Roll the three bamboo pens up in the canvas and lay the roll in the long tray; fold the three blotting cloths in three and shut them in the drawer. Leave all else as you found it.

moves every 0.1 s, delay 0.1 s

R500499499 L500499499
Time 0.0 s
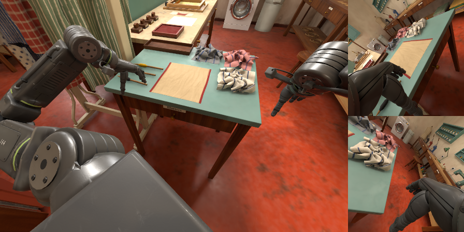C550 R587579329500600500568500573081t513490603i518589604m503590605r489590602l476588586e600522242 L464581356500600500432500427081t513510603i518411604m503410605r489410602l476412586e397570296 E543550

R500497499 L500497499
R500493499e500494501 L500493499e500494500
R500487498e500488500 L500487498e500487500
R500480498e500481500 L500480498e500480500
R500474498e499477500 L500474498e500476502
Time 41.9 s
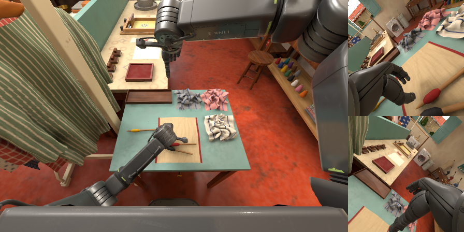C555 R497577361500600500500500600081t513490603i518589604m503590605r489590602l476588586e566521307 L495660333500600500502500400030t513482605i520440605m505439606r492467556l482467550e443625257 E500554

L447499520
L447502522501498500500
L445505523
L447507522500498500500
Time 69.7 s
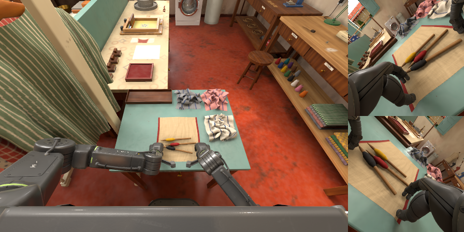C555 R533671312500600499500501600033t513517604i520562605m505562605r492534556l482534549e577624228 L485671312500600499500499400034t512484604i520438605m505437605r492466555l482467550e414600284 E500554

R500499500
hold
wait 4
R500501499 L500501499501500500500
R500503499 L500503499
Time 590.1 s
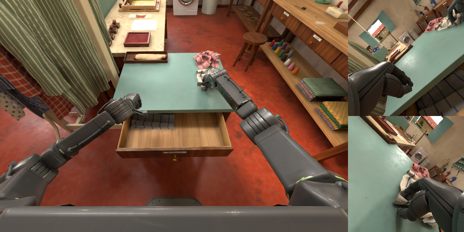C555 R548641403500599512498488599025t513520604i520558605m505558605r492534556l482533550e568589302 L460627354500597526501526403000t513464604i520459605m505458605r491465550l482466546e403601271 E500554

hold
Lt501497499
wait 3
R501498498
hold
hold
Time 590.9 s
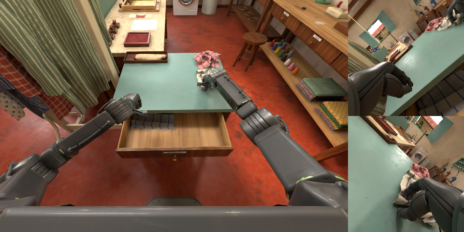C555 R548641403500599512498488599025t513520604i520558605m505558605r492534556l482533550e568589302 L460627354500597526501526403000t513464604i520459605m505458605r491465550l482466546e403601271 E500554

R500499498 Lt500496499
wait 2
Rt500504500i500495500m500496500
Lt501497499
Ri500495500m500495500
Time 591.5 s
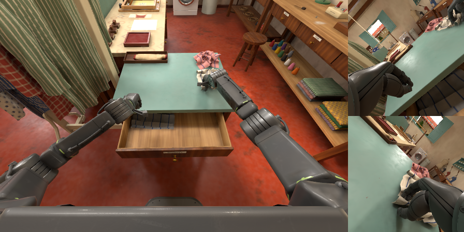C555 R548641403500599512498488599022t513522604i520555605m505556605r492534556l482533550e568589302 L460627354500597526501526403000t513464604i520458605m505458605r491465550l482466546e403601271 E500554

Rt500503500i500495500m500495500
Rt500503500i500495500
Rt500503500i500494500m500495500
Rt500503500i500494500m500495500
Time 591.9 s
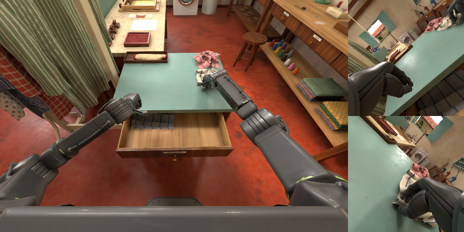C555 R548641403500599512498488599012t513525604i520549606m505551605r492534556l482533550e568589302 L460627354500597526501526403000t513464604i520458605m505458605r491465550l482466546e403601271 E500554

Rt500504500i500494500m500495500
Ri500494499m500495500
Rt500504500i500494498m500495500
Rt500504500i500495498m500495500
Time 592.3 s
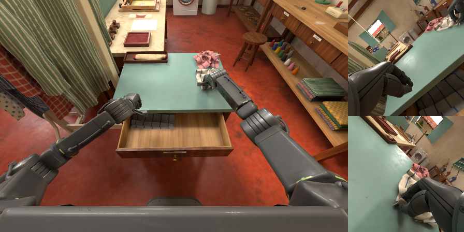C555 R548641403500599512498488599003t513529604i520543606m505546605r492534556l482533550e568589302 L460627354500597526501526403000t513464604i520458605m505458605r491465550l482466546e403601271 E500554

Rt500505500m500494500
Rt500506500m500494500 Lt500496499
Rt500505499i499498500m500496499
Rt501510497i498498500m499495497r500500499l500500499
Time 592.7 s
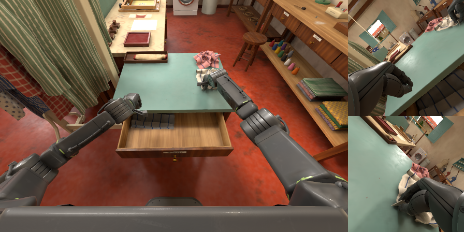C555 R548641403500599512498488599000t513529606i521540605m506542607r492534556l482533550e568589302 L460627354500597526501526403000t513464604i520458605m505458605r491465550l482466546e403601271 E500554

Rt501517494i497495498m499491495r500500497l501500498 Lt501497499
Rt502521493i496492497m498489494
Rl501500498
Rr500500498l501500498
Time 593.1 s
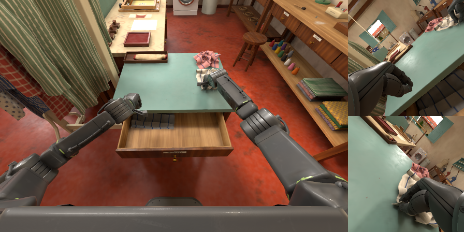C555 R548641403500599512498488599000t512530605i519541605m507542607r492534553l483533549e568589302 L460627354500597526501526403000t513464604i520458605m505458605r491465550l482466546e403601271 E500554

Rr500500498
Rr500500498l500500498
Rr500500498l500500498
Rr500500498
Rr500500498l500500498
Rr500500498
Rl500501499
R500498497r500501499l500501499 L499500499i499501500m500501500r500500501
R499494495501500500500 L497500499t500501499i499498500m500498500r500501502l501501502
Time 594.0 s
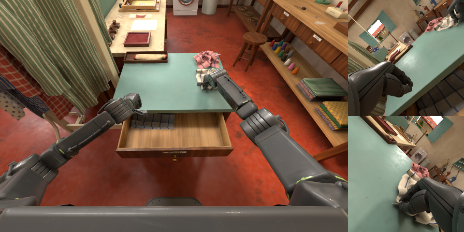C555 R548641403500599512498488599000t512530606i519541605m507542607r492533549l482533544e568589302 L460627354500597526501526403000t513464604i520458605m505458605r491465550l482466546e403601271 E500554

R497490492502500501500r499501499l500501499 L494500499t500504500i500495500m500495500r500501504l500501503
R495485490503500501500e516505493 L492499499t500505500i501494500m500494500r500501504l500501503
R493485488504500500500r499501499 L489499499t500506501i500494500m500494501l500501502
R490487486503500500500l500501500 L488500499500499501500t500507500i500493500m500493500l500500501
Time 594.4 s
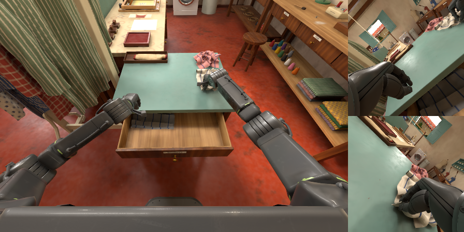C555 R547638401500599514498486599000t512530606i519541605m507542607r491535548l482534543e572591300 L458627354500597526501526403000t513467604i520454605m505454605r491466554l482467548e402601270 E500554

R487491485503499500500r500501499 L488500499t500506500l500500501
R485494485r500501499 L488500499i500496500
R482497484502498501500 L487499500
R479497483501497501500 L486499500
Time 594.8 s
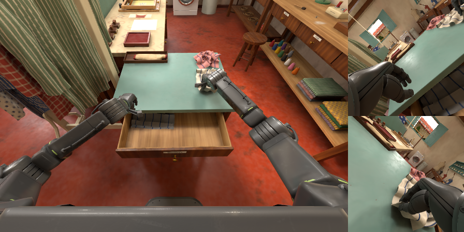C555 R543635397500598518498482598000t512530606i519541605m507542607r491536547l482535543e576593297 L454627354499597526501526403014t513474604i520448605m505448605r491466555l482467550e399599268 E500554

R476498482501497500500 L486499500
R473497482501497500500 L486499500
R471498482501497500500 L487499501
R470498483 L487499501
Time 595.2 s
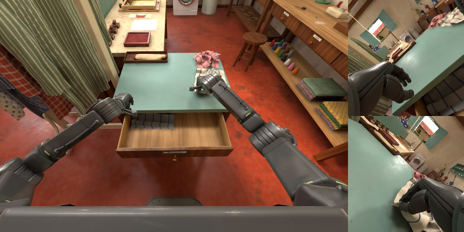C555 R536634392499598519495481598000t512530606i519541605m507542607r491536547l482535543e576597295 L450627355499597526501526403015t513475604i520447605m505447605r491466555l482467550e396597266 E500554

R470499484501497500500 L487499501
R470499485501497500500 L487499500
R471499487501497501500 L488499500t500504500i500496500m500495500
R471499488 L489499500
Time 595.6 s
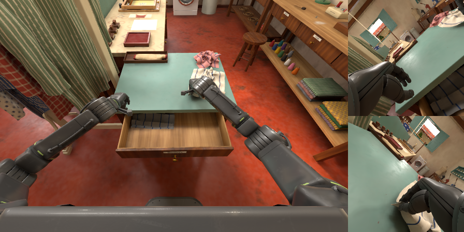C555 R525634386498598520492479598000t512530606i519541605m507542607r491536547l482535543e573599293 L444627355499597526501526403015t513475604i520447605m505447605r491466555l482467550e394595265 E500554

R473499490500498502500 L490500500i500496500
R472499490500498502500e487500502 L490500500
R472499491500498502500 L490499500
R472499491500498502500 L491499500
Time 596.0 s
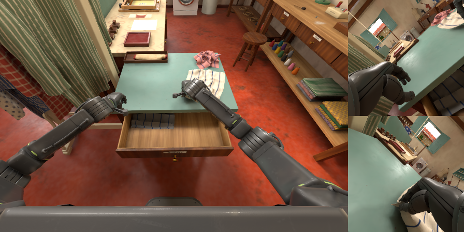C555 R515634382496598521490479597000t512530606i519541605m507542607r491536547l482535543e569601293 L440627356499597526501526403024t513478604i520443605m505442605r491466555l482467550e392594264 E500554

R472499492500498503500 L491499500
R472500492499498503500 L491499500
R471499493499498503500 L491499500
R471499493500498502500 L492499500
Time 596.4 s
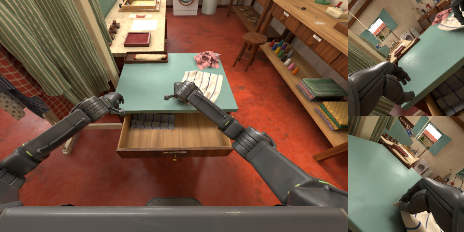C555 R504634380493598520488479597000t512530606i519541605m507542607r491536547l482535543e564602294 L437628356499597526501526403024t513478604i520442605m505442605r491466555l482467550e391592262 E500554

R471499494500498502500 L492499500
R471499494500498502500 L493499500
R473499496500498503500 L494499500
R478499497 L495499500
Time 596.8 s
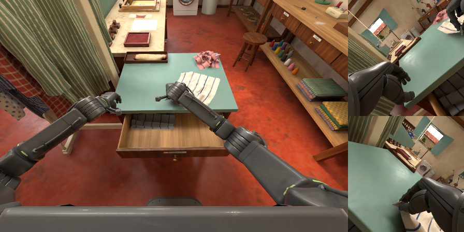C555 R494634378490598519486479597000t512530606i519541605m507542607r491536547l482535543e557602294 L434628356499597526501526403024t513478604i520442605m505442605r491466555l482467550e389591261 E500554

R485499498
R492499498500499501500
hold
hold
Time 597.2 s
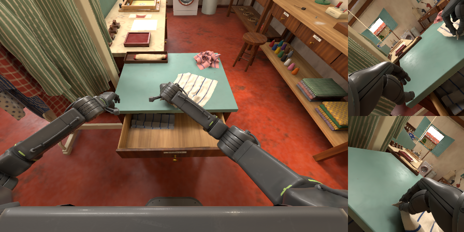C555 R487634377488597519485479597000t512530606i519541605m507542607r491536547l482535543e552601295 L433628357499597526501526403024t513478604i520442605m505442605r491466555l482467550e389590261 E500554

hold
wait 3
R502499500
L502499498
hold
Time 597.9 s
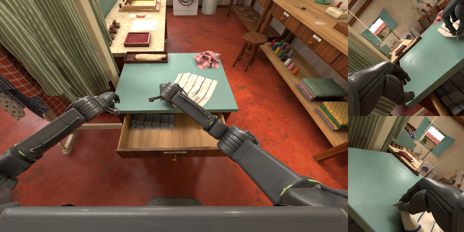C555 R487634377488597519485479597000t512530606i519541605m507542607r491536547l482535543e552601295 L433628357499597526501526403024t513478604i520442605m505442605r491466555l482467550e389590261 E500554

hold
L501499499
hold
Rt502518493i499493497m497491495r500500501
R499499499t501511496i500499499m498498497r500499503l501499503
Rt501504498i501506501m499503498r500498507l501497504
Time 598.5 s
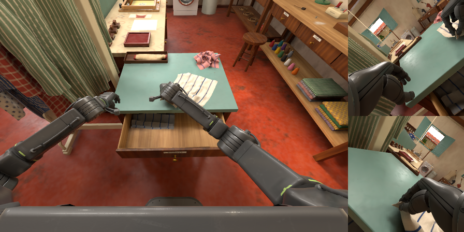C555 R487634377488597519485479597000t512530605i520541605m505542607r491536547l482535543e552601295 L433628356499597526501526403024t513478604i520442605m505442605r491466555l482467550e389590261 E500554

R498499499t501496499i501511500m501511499r500499505l500499503
R498499498t501499500i500506500m501506499
R497499498t500493500i500509499m500510499r500500502l500500501
Rt500497500i500504500m500503500
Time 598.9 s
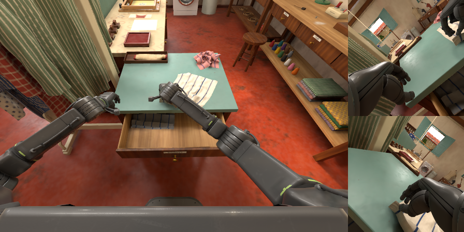C555 R487634377488597519485479597008t513529604i520549605m506550605r491534553l482534547e552601295 L433628356499597526501526403024t513478604i520442605m505442605r491466555l482467550e389590261 E500554

R498499499t500492500i500508500m500507500r500500502l500500501
R498499499t500492500i500507500m500506500l500500501
Ri500506500m500506500r500500501l500500501
Rl501500501
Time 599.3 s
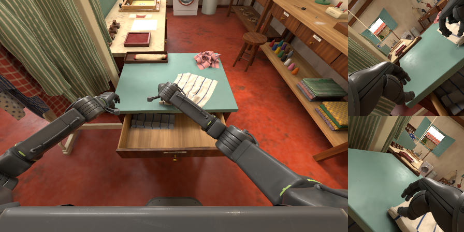C555 R485634377488597519485479597024t512521604i520558605m505558605r491534555l482533548e551601295 L433628356499597526501526403024t513478604i520442605m505442605r491466555l482467550e389590261 E500554

Rl501500501
hold
Rl500500501
R502497499
R502493499500501499500
R503488498500502499500
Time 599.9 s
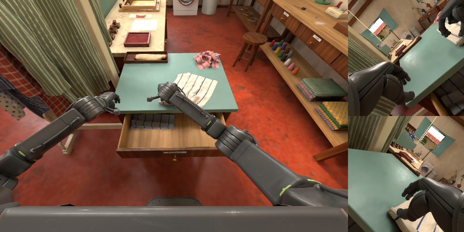C555 R485634377488597519485479597028t512519604i520560605m505560605r492534555l482533550e551601295 L433628356499597526501526403024t513478604i520442605m505442605r491466555l482467550e389590261 E500554

R503483497500503499500
R505481497501503499500e504495505
R507483496501503498500
R509487496
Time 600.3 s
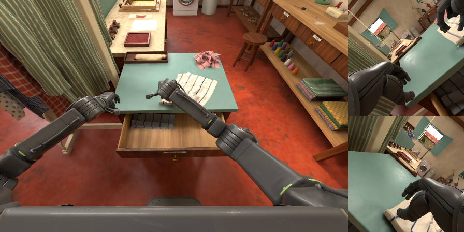C555 R487628377490597520488479597028t512519604i520560605m505560605r492534555l482533550e551600296 L433628356499597526501526403024t513478604i520442605m505442605r491466555l482467550e389590261 E500554

R511491494500502499500
R515494494501502499500
R519495493501503499500
R523496493501503499500
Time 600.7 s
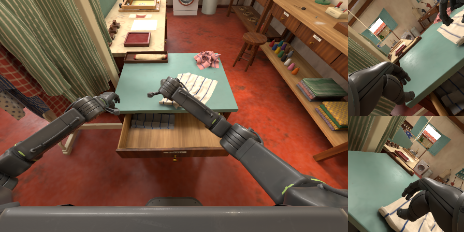C555 R491625375492597521490478597028t512519604i520560605m505560605r492534555l482533550e555600296 L433628356499597526501526403024t513478604i520442605m505442605r491466555l482467550e389590261 E500554

R527496492501502499500
R531496491501502498500
R535496490501502498500
R540496490501503498500
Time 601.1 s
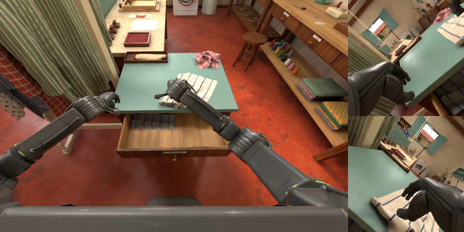C555 R500624373494597522492477597028t512519604i520560605m505560605r492534555l482533550e561602294 L433628356499597526501526403024t513478604i520442605m505442605r491466555l482467550e389590261 E500554

R544497489e536503489
R547497488501502499500e539502487
R551498487501502499500e542500484
R554498486501503499500
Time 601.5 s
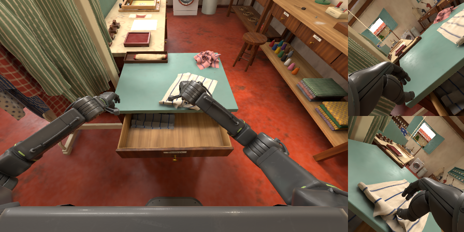C555 R513623370496597524494476597028t512519604i520560605m505560605r492534555l482533550e573604290 L433627356499597526501526403024t513478604i520442605m505442605r491466555l482467550e389590261 E500554

R557498486501503499500
R561498485
R564499485501502498500
R561499485501502498500
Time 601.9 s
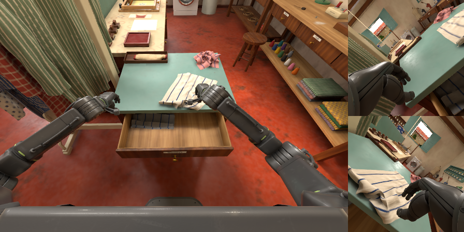C555 R535622365498597525497475597028t512519604i520560605m505560605r492534555l482533550e589604282 L433628356499597526501526403024t513478604i520442605m505442605r491466555l482467550e389590261 E500554

R553499487e539486475
R538499490e528488483
R521499495500501500500e515492491
hold
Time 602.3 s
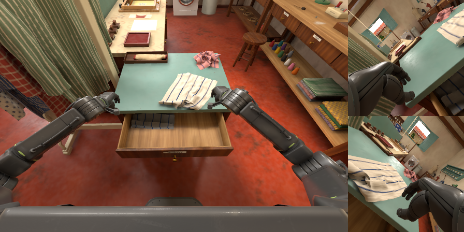C555 R551622361500596526498474596028t512519604i520560605m505560605r492534555l482533550e603599273 L432627357499597526501526403024t513478604i520442605m505442605r491466555l482467550e388590261 E500554

hold
hold
hold
hold
R500500500t500503500i500498500m500498500 L508499503500501500500t500498500i500502500m500502500
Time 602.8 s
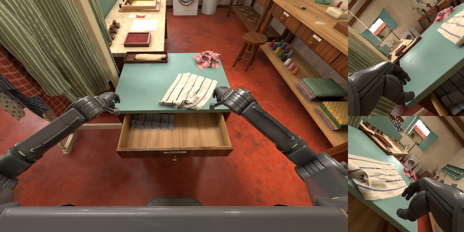C555 R552622361500597526499474597028t512519604i520560605m505560605r492534555l482533550e604599272 L433628357499597526501526403024t513478604i520442605m505442605r491466555l482467550e389590261 E500554

R499501503500501500500t500505500i500496500m500496500 L516499508t500496500i500504500m500504500
R499503505i500496500m500496500 L527499515501502500500i500504500
R499504508500502500500t500504500i500496500m500496500 L535499519501503500500t500497500i500505500m500504500e523513526
R499504508500502500500t500504500i500496500m500496500 L539499521501503500500t500497500i500505500m500504500
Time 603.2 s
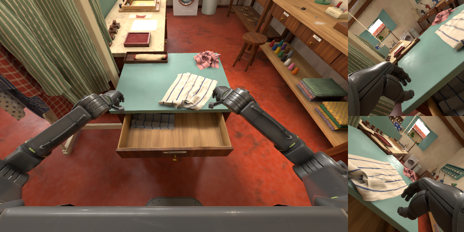C555 R552623362500597526500474597020t513523604i520556605m505556605r492534555l482533550e603599272 L438628360500597526500526403017t513475604i520446605m505446605r491466555l482467550e392593265 E500554

R498504508500502500500t500501500i500499500m500499500 L541498522500503500500m500504500
R498504508500502500500t501506498i499497499m500497499r500500499l500500499 L541498522500503500500t500497500
R498504509t500503500i500496500m500496500r500500501l500500501 L541498522500504500500t500499500m500501500
R498504509500502500500t500503500 L541499521501504499500t500494499i499504499m500503499r500500498l501500499
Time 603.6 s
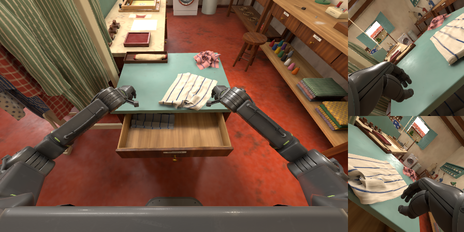C555 R552625365501597526502474597013t513528604i520553605m505553604r492534555l482533549e601600274 L452627368501597526496526403010t513472604i520450605m505450605r491466555l482467550e401597275 E500554

R497505509500502500500i500497501m500497501r500500501 L541499521501504499500t500497500i500505500m500504500r500500501l501500500
R497505508500502500500t500503500i500496500m500496500 L543499522501504500500r500500501
R497505509500502500500i500495500m500495500 L545500523501504500500t500498501i500504501m500504501r500500501
R496505510500503500500t500503500i500494500m500495500 L547500525501504500500i500504500m500504500
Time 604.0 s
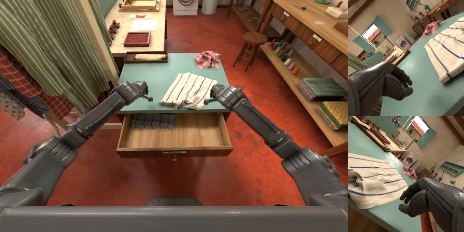C555 R550627369501597525504475597005t513530604i520548605m505548605r492534556l482533551e598601276 L467627376502597526492526404003t513469604i520455605m505454605r491466556l482467550e413600283 E500554

R496505510500503500500t500503500i500495500m500495500 L549502525502504500500t500496500m500504500
R495505510500503500500t500503501i500496500m500496500 L550503526502504500500t500495500e545493526
R495505510500503500500t500503501 L549504525502504500500t500497499i499503499m500501499
R495505510500503500500t500504500 L546504524502504499500t500492497i499505498m500504498r500500498l500500499
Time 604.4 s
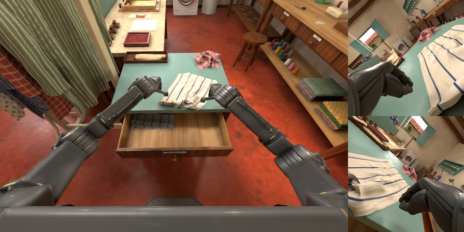C555 R549629372502597525508475597000t513533605i520543606m505542605r492534556l482533551e594602279 L484629385503596527487527405000t513466605i520458605m505457605r491466556l482467550e428599292 E500554

R495506509500503500500t500505498i499497499m500498499r500500499l501500499 L541505521502504499500t500493497i499504498l500500498
R495507507500503500500t500506498m500497499r500500498 L533507518502503499500t500496498i499502499m500502499r500500497
R495508506t500505498r500500497l500500498 L525507515502503500500t500497499l500500498
R495510505499502500500t500504499l500500498 L516510511501503500500r500500498
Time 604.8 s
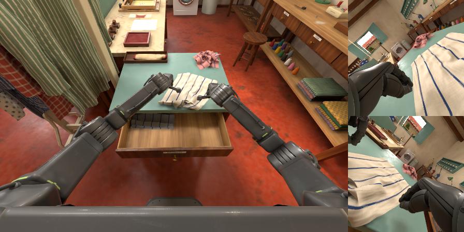C555 R548631376503597525511475596000t513535605i520542606m506542605r492534555l482533550e589603281 L498631393505596528483529406000t513465604i520459605m506458605r492466553l482467548e442595299 E500554

R496512504m499498499 L510511508r500499498l500499498
R496515503t500503499 L505515506
R496517502i499498499 L503517504
R497516501 L501517502
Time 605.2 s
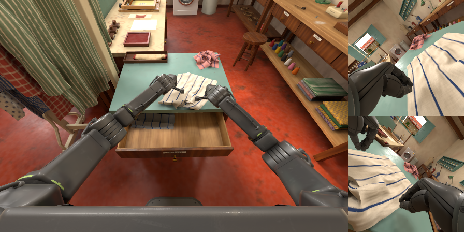C555 R546636377503597524512476596000t513535605i520542606m505541605r492534553l482533548e586604282 L501635396506596529481529406000t513465604i520458605m506458604r492466551l482466546e450593300 E500554

R498513500t500504499 L501514500
R499508500t500505498r500500499l500500499 L500508500
hold
R499500499r500501498
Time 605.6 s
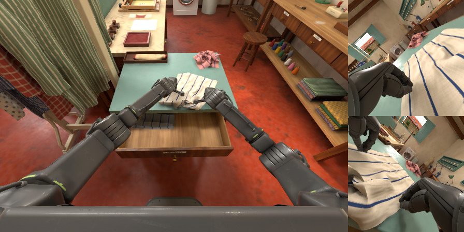C555 R546640378503597524513476596000t513535604i520542605m505541605r492534553l482533547e584605282 L502640397506596529481529406000t513465604i520458605m506458604r492466551l482466546e453594300 E500554

Rl500500499
L499499498
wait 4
R499499499 L498499499
R498499499
hold
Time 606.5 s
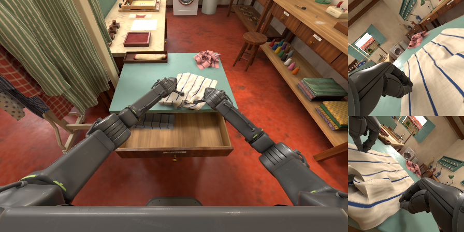C555 R546640378503597524512476596000t513535604i520542605m505541605r492535551l482533546e584606282 L502640397506596529481529406000t513465604i520458605m506458604r492466551l482466546e453594300 E500554

hold
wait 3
L499500499
R500500500 L499501499
hold
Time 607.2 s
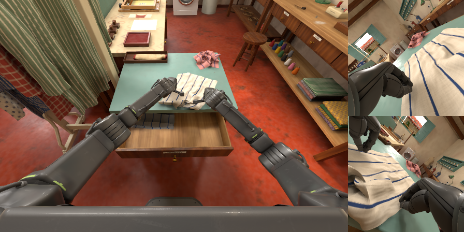C555 R545640378503597524512476596000t513535604i520542605m505541605r492535551l482533546e584606282 L502640397506596529481529406000t513465604i520458605m506458604r492466551l482466546e453594300 E500554

R499501500 L500501499
L500501499
R499501499 L500501499
R500501499 L499501499
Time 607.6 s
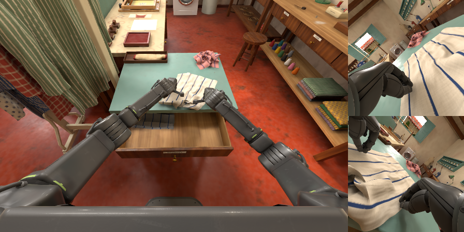C555 R545641378503597524512476596000t513535604i520542605m505541605r492535551l482533546e584606282 L502641397506596529481529406000t513465604i520458605m506458604r492466551l482466546e454593300 E500554

L499501499
R500500499 L499501500
R500500499
hold
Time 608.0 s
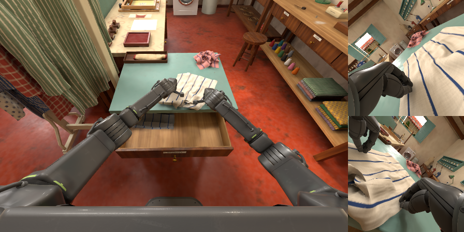C555 R545641378503597524512476596000t513535604i520542605m505541605r492535551l482533546e584606282 L502642397506596529481529406000t513465604i520458605m506458604r492466551l482466546e454593300 E500554

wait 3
L499500498
R499500500 L499501499
hold
R499501500i499496499m500496499 L500501499
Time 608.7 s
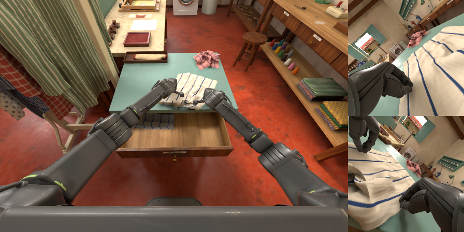C555 R545642378503597524512476596000t513535604i520542605m505541605r492535551l482533546e584606282 L502642397506596529481529406000t513465604i520458605m506458604r492466551l482466546e454593300 E500554

Rt501508498i499493498m500495498 L500501499t501492497i499506498m499504498
R500501499t501511496i498492497m500494497r500501498l501501498 L500501499t501490496i499507498m499505498r500499498l500499499
L500502499l500499498
Rt501510496r500500498 Lt501491497
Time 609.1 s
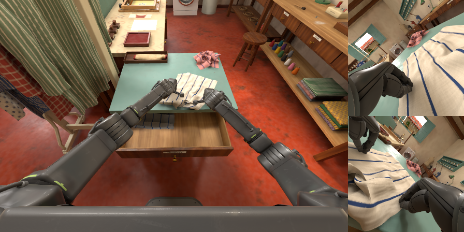C555 R545642379503597524512476596000t513536604i520540605m505540605r492535551l482533546e583606282 L502643398506596529481529406000t513464604i520459605m505459604r492465551l482466546e455593301 E500554

Rr500501498l500501498 Lr500499498l500499498
L499501500
Rr500501498 Lr500499498
hold
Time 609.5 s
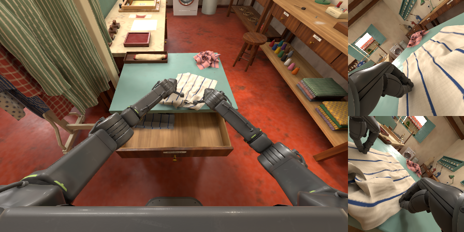C555 R545642379503597524512476596000t513536604i520541605m506540605r492536548l482535543e583606282 L502643398506596529481529406000t512464604i521461605m505459605r492464548l481465543e456593301 E500554

hold
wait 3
R498501499 L497501496500499500500t501491497
R496501499 L495501494
R493501498501499500500 L491501491500498500500
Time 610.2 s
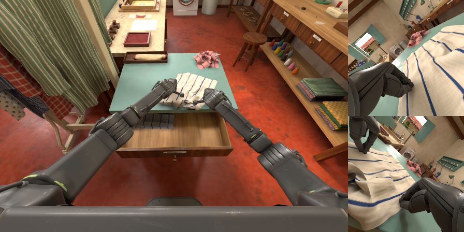C555 R545642379503597524513476596000t513536604i520541605m506540605r492536547l482535543e583606282 L501643398506596529481529406000t513463604i521460605m505459605r492464547l481464543e455593301 E500554

R491501497501498500500 L489501488500497500500i497505498
R490501496500497500500 L487501487499497500500
R489501496 L487501486499497500500
R489501496500498500500 L487502486499497500500
